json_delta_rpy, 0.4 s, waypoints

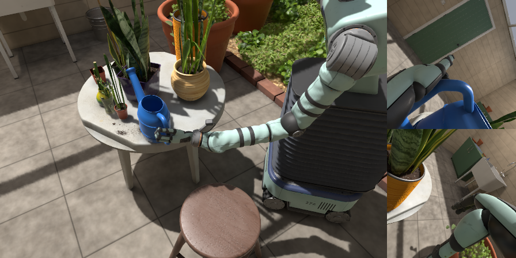R 561 -394 960, 0 0 -100, 100 0 0, 81, tips 13 -10 103, 18 89 104, 3 90 105. L 665 338 685, 84 -46 30, -50 -86 9, 0, tips 54 -81 67, 20 -68 89, 4 -71 93. Camera 385 978 1366, 18 -67 -72, -97 -25 -1

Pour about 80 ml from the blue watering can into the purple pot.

{"right": {"position": {"x": 0.1, "y": 0.1, "z": 0.2}, "rotation": {"roll": 0.0, "pitch": -0.1, "yaw": 0.0}}, "left": {"position": {"x": 8.9, "y": -8.5, "z": 0.7}, "rotation": {"roll": 0.0, "pitch": 0.1, "yaw": 0.0}, "index": {"index_x": 0.1, "index_y": -0.7, "index_z": 0.2}, "middle": {"middle_x": 0.0, "middle_y": 0.1, "middle_z": 0.0}}}
